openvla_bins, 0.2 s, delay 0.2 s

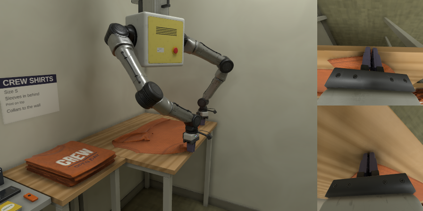R 342 143 1732, -2 98 22, 30 21 -93, 3. L 183 249 1242, -1 98 22, -60 17 -78, 5. Base. Camera 1302, 1 -98 -21

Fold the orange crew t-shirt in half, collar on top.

127 123 128 127 129 123 12 128 114 125 125 128 122 12 128 128 128
